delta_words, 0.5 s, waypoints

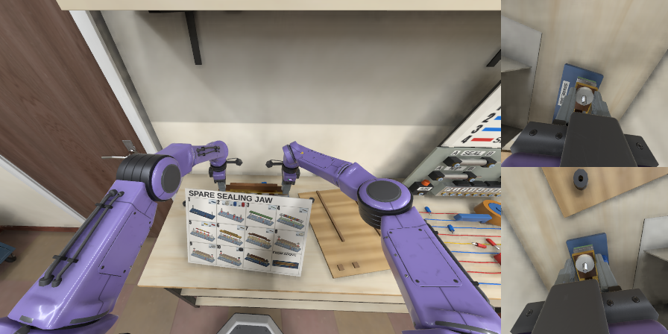R 165 617 508, 0 100 0, -5 0 -100, 42. L -135 617 518, 0 100 0, -9 0 100, 33. Base. Camera 705, 0 69 72, 100 0 0

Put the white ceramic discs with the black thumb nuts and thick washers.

R right 0 close 18 L right 0 tipaway 0 close 8
